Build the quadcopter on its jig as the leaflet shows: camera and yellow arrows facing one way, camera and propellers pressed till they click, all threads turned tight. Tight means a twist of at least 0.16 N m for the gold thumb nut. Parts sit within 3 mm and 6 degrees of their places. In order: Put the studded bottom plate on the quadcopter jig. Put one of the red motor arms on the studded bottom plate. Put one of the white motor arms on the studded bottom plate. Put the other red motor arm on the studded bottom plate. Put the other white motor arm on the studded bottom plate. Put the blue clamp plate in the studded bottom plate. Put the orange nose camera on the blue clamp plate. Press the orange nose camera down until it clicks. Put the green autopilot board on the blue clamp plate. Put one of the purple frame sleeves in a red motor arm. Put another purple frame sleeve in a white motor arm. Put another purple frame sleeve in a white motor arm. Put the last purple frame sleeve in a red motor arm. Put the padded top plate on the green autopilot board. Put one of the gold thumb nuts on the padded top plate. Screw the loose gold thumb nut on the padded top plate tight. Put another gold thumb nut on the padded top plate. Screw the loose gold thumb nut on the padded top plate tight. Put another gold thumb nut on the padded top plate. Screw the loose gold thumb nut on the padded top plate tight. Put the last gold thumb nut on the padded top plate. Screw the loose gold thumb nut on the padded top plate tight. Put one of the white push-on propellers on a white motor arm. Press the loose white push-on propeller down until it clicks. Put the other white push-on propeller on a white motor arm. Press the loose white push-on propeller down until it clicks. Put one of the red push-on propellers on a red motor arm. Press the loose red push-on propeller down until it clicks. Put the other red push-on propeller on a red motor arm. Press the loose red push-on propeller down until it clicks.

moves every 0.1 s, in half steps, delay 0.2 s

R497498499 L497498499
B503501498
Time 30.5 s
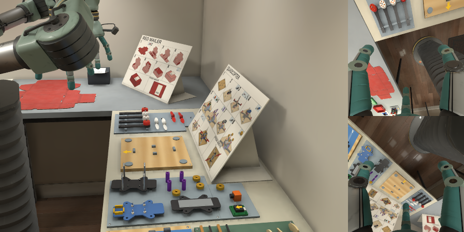C521 R428564485500600500462500593142t500418647i571541647m429541647e448528423 L426574580500600500538500408142t500582647i571459647m429459647e369528620

B510502492
B520504483
B531505475
B540506468
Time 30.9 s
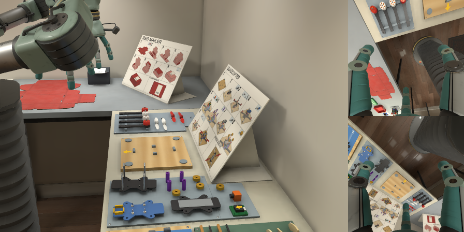C521 R429563485500600500464500593142t500418647i571541647m429541647e449528423 L428574580500600500537500407142t500582647i571459647m429459647e371528621

B547507462
B551508459
B552508457
B551508458
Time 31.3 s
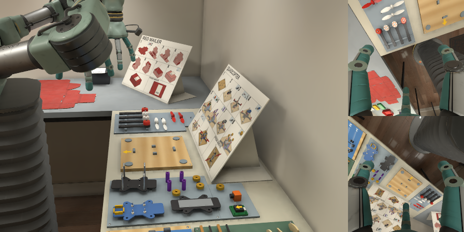C521 R443564485499600500472500596142t500418647i571541647m429541647e455529421 L451575580499600500528500404142t500582647i571459647m429459647e395528624

B548508460
B543507465
B535506471
B526504479
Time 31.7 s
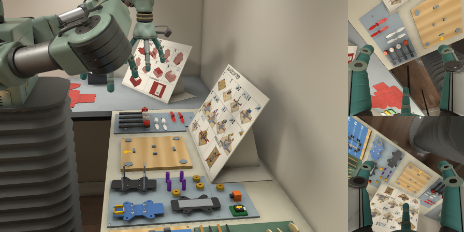C521 R459564482500600500483500599142t500418647i571541647m429541647e464528417 L478574576500600500517500401142t500582647i571459647m429459647e427528627

B516503487
hold
hold
hold
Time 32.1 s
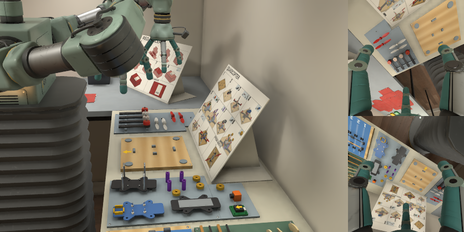C521 R467564480499600500489500599142t500418647i571541647m429541647e469528415 L491575573499600500512500401142t500582647i571459647m429459647e445528627

hold
hold
hold
hold
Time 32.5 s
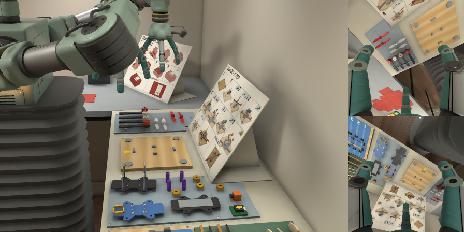C521 R465563480500600500489500599142t500418647i571541647m429541647e469528415 L489574573500600500512500401142t500582647i571459647m429459647e446528626

hold
hold
hold
hold
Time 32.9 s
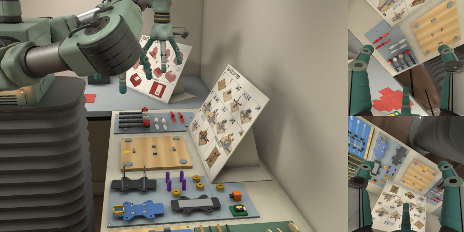C521 R467564480500600500489500599142t500418647i571541647m429541647e469528415 L490574573499600500512500401142t500582647i571459647m429459647e446528626

hold
R504520498500498500500t500502500i498499500m502499500 L495508507500514500500t500497500i498501500m502501500
R507544496500496500500t500511500i491495500m509495500 L489518517500530500500t500489500i490506500m510506500
R514582492500492500500t500512500i490494500m510494500 L483536532500554500500t500488500i490506500m510506500
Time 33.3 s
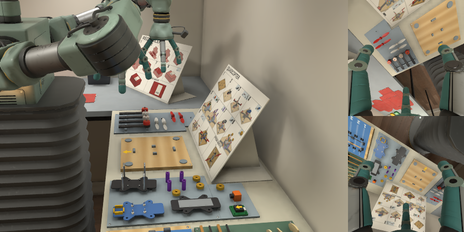C521 R466564480500600500489500599142t500418647i571541647m429541647e469528415 L490574573500600500512500401142t500582647i571459647m429459647e446528626

R522610490500488500500t500510500i491495500m509495500 L479550546500574500500t500490500i490506500m510506500
R527636487500486500500t500503500i501500500m499500500 L476562556500590500500t500493500i491505500m509505500
R531652485500484500500t500510502i484491502m516491502 L473572563500602500500t500494500i490506500m510505500
R531660485499484498500t500497500i498499500m502499500 L470576566500608500500t500495500i490505500m510505500
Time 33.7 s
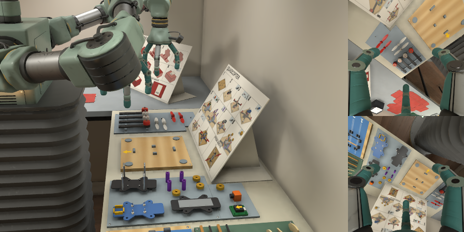C521 R469576479499600500484500599122t500431647i560535647m440535647e469535413 L488580578500600500483500401121t500569647i559466647m441466647e443530630

R531660485499484498500t500500499 L468578567500612500500t500494500i491505500m509506500
R529652486501486497500t500500499i500500499m500500499 L468580567500612500500t500493500i490506500m509506500
R526638488502488499500t500522500i473484498m527484498 L470580566500610500500t500492500i490506500m510506500
R519612489502490499500t500501500i501500499m499501499 L472578561500604500500t500492500i490506500m510506500
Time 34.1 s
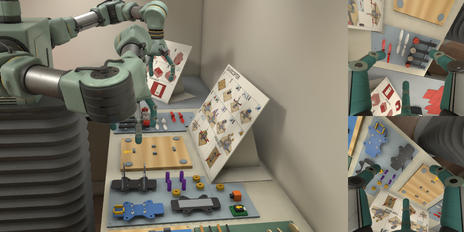C521 R475601477499600500476500597116t500432647i556533648m444533648e469551409 L484592588500600500432500426099t500561647i548472647m452472647e436535638

R512584493t500496499i507504499m493504499 L475572555500592500500t500492500i490506500m510506500
R506548494499496498500 L480558543500572500500t500492500i490506500m511506500
R501524497 L487546530499550498500t500492500i489506500m511506500
L491528516500528500500t500489500i489506500m511506500
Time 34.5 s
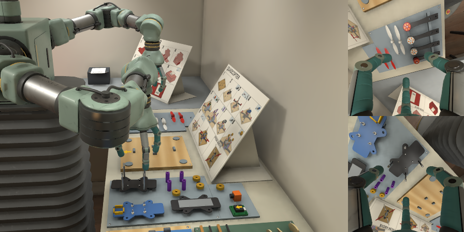C521 R478619476499600500471500596108t500436647i553530648m447531648e466562407 L480605598500600500404500473074t500551647i536479647m464479647e428540644

Lt500488500i490506500m510505500
Lt500488500i495503500m505503500
Lt500487500i497502500m503502500
Lt500495499i493504498m507504498
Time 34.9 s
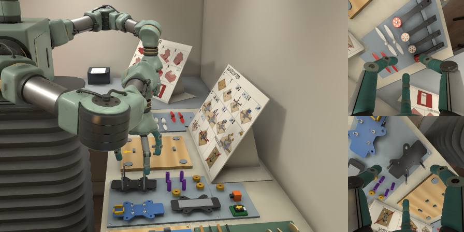C521 R478621476500600500470500596115t500434647i557533647m443533647e466564407 L478610601500600500401500489047t500539647i524486647m476486647e425542646

Lt500482493i476514487m524514487
Lt500496499i498501499m502501499
R497496499 Lt500486496i488507494m512507494
R497494499 L496494497t500504503i513492506m487493506
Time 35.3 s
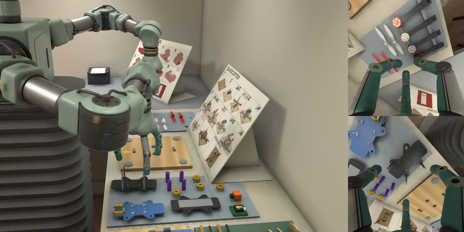C521 R478621476500600500470500596115t500434647i557533647m443533647e466564407 L478610601500600500401500489015t500523644i510494642m490494642e425542646

Li510494504m490494504
hold
hold
hold
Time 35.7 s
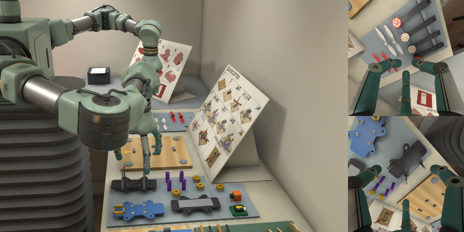C521 R478621476500600500470500596115t500434647i557533647m443533647e466564407 L478609601500600500401500489029t500524646i519489646m481489646e425542646

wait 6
R498512501
R500526500
R498536501
R499534498
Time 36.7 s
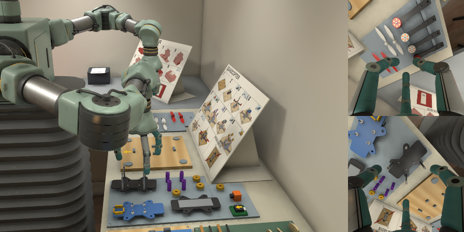C521 R478621476500600500470500596115t500434647i557533647m443533647e466564407 L478609601500600500401500489034t500525646i522487646m478487646e425542646

R497524499
hold
hold
Rt500506500i497498500m503498500
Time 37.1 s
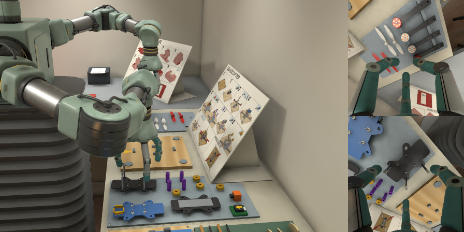C521 R478627476500600500470500596115t500434647i557533647m443533647e466567407 L478609601500600500401500489034t500525646i522487646m478487646e425542646

Rt500514500i490495500m510494500
Ri490495500
Rt500508500i490495500m510494500
Rt500493500i502500500m510495500
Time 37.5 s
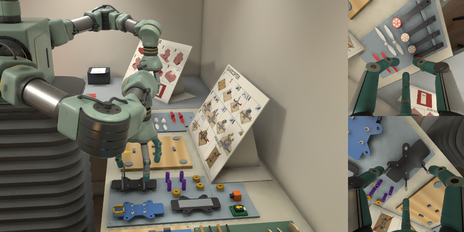C521 R478627476500600500470500596102t500442647i552531647m449530647e465568407 L478609601500600500401500489034t500525646i522487646m478487646e425542646

Rt500497500i497495500m502499500
Rt500501500i494493500m503498499
Rt500508500i489493500m505497499
Rt500509500i490494500m506496499
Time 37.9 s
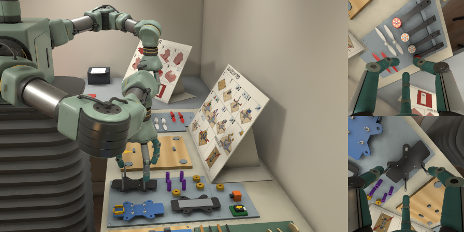C521 R478627476500600500470500596096t500439647i550530647m457525647e465568407 L478609601500600500401500489034t500525646i522487646m478487646e425542646

Rt500510500i491493500m505497500
Ri493491500m503498500
Rt500508500
Ri493490499
R499490498
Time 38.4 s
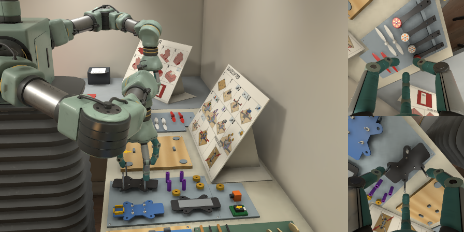C521 R478627476500600500470500596088t500442647i547531647m463521646e465568407 L478609601500600500401500489034t500525646i522487646m478487646e425542646

R499474498t500508499i491495499m505497499
R499468498t500508499i492497499
Rt500504500i501502501m496503501
R497486499
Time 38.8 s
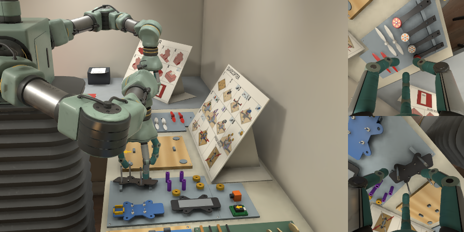C521 R478626476500600500470500596074t500450646i539521646m464520646e466567407 L478609601500600500401500489034t500525646i522487646m478487646e425542646

hold
hold
hold
hold
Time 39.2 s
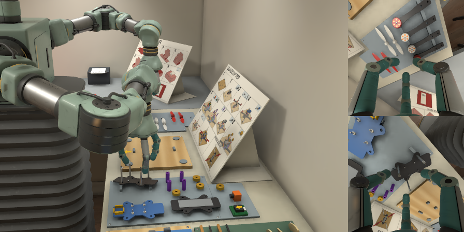C521 R478623476500600500470500596075t500454646i540522647m461523647e466565407 L478609601500600500401500489034t500525646i522487646m478487646e425542646

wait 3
R499498503497504499500t500495500i504503500m495502500
R499496507495508498500t500486500i511507500m488506500
R500494513490514499500t500480500i517510500m483509500
R502492517487520498500t500485500
R504490523482524496500
R503490526481528494500
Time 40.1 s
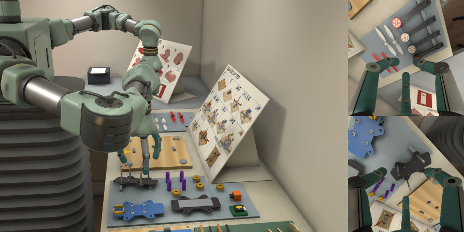C521 R478623477501600498474503596098t500442647i549528647m451528647e467565409 L478609600500600500401500489034t500525646i522487646m478487646e425542646

R502492529478530494500
R504496528480530493500
R503498526483526493500
R503502521485522494500
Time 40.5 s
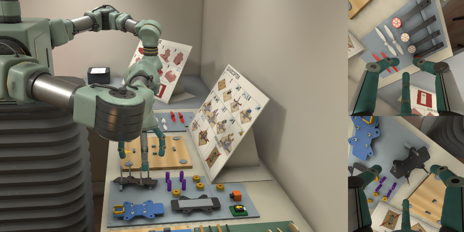C521 R479622480502599488487513598115t500434647i557533647m443532647e473563417 L478609601500600500401500489034t500525646i522487646m478487646e425542646

R500506513488516495500
R500508509
R499508503496506497500
hold
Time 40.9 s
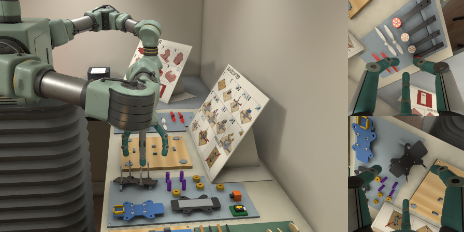C521 R480622484502598478501521598115t500434647i557533647m443532647e477562426 L478609601500600500401500489034t500525646i522487646m478487646e425542646

hold
hold
hold
hold
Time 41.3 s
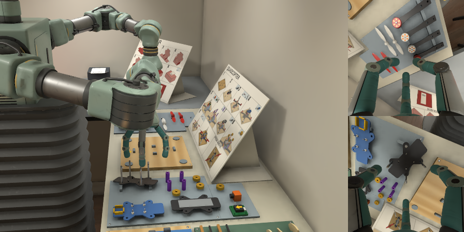C521 R480623484503597477504523597115t500434647i557533647m443532647e477563428 L478609601500600500401500489034t500525646i522487646m478487646e425542646

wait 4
R499510494
R499524489
R498532488
R499532489
hold
R498510496
